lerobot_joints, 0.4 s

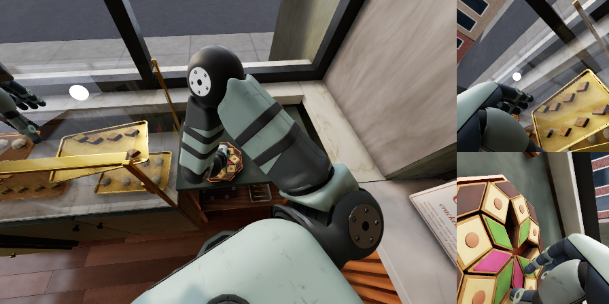R joints 121 -12 34 126 66 10 49, 396 -186 31, -14 -36 -92, 92 -38 1, 13, tips 12 21 104, 13 56 106, 6 36 58, -8 35 51. L joints 163 30 54 105 66 -26 -19, 471 168 393, 0 0 -100, -100 0 0, 81, tips 13 10 103, 18 -89 104, 3 -89 105, -11 -90 102. Torso joints 837. Base. Head -30 58. Camera 114 -33 616, 46 -26 -85, -50 -87 0
{"right_j1.pos": 120.8, "right_j2.pos": -11.8, "right_j3.pos": 33.9, "right_j4.pos": 126.2, "right_j5.pos": 66.2, "right_j6.pos": 10.0, "right_j7.pos": 49.5, "right_grip.pos": 16, "right_thumb_x.pos": 12.4, "right_thumb_y.pos": 20.9, "right_thumb_z.pos": 104.3, "right_index_x.pos": 12.6, "right_index_y.pos": 56.2, "right_index_z.pos": 105.7, "right_middle_x.pos": 5.6, "right_middle_y.pos": 36.4, "right_middle_z.pos": 57.7, "right_ring_x.pos": -8.1, "right_ring_y.pos": 35.0, "right_ring_z.pos": 51.0, "left_j1.pos": 163.2, "left_j2.pos": 29.6, "left_j3.pos": 53.8, "left_j4.pos": 104.8, "left_j5.pos": 66.2, "left_j6.pos": -25.7, "left_j7.pos": -19.4, "left_grip.pos": 100, "left_thumb_x.pos": 12.6, "left_thumb_y.pos": 10.3, "left_thumb_z.pos": 103.3, "left_index_x.pos": 17.8, "left_index_y.pos": -89.0, "left_index_z.pos": 104.3, "left_middle_x.pos": 3.3, "left_middle_y.pos": -89.5, "left_middle_z.pos": 105.3, "left_ring_x.pos": -10.6, "left_ring_y.pos": -90.1, "left_ring_z.pos": 102.1, "t1.pos": 837.2, "forward.pos": 0.0, "left.pos": 0.0, "turn_left.pos": 0.0, "pan.pos": -29.9, "tilt.pos": 58.1}

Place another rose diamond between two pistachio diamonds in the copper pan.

{"right_j1.pos": 120.8, "right_j2.pos": -11.9, "right_j3.pos": 33.9, "right_j4.pos": 126.2, "right_j5.pos": 66.2, "right_j6.pos": 10.0, "right_j7.pos": 49.5, "right_grip.pos": 25, "right_thumb_x.pos": 12.3, "right_thumb_y.pos": 14.6, "right_thumb_z.pos": 104.3, "right_index_x.pos": 12.5, "right_index_y.pos": 58.4, "right_index_z.pos": 105.7, "right_middle_x.pos": 5.5, "right_middle_y.pos": 36.4, "right_middle_z.pos": 57.8, "right_ring_x.pos": -8.1, "right_ring_y.pos": 34.5, "right_ring_z.pos": 51.3, "left_j1.pos": 163.2, "left_j2.pos": 29.6, "left_j3.pos": 53.8, "left_j4.pos": 104.8, "left_j5.pos": 66.2, "left_j6.pos": -25.7, "left_j7.pos": -19.4, "left_grip.pos": 100, "left_thumb_x.pos": 12.6, "left_thumb_y.pos": 10.3, "left_thumb_z.pos": 103.3, "left_index_x.pos": 17.8, "left_index_y.pos": -89.0, "left_index_z.pos": 104.3, "left_middle_x.pos": 3.3, "left_middle_y.pos": -89.5, "left_middle_z.pos": 105.3, "left_ring_x.pos": -10.6, "left_ring_y.pos": -90.1, "left_ring_z.pos": 102.1, "t1.pos": 837.2, "forward.pos": 0.1, "left.pos": 0.1, "turn_left.pos": 0.0, "pan.pos": -29.9, "tilt.pos": 58.1}
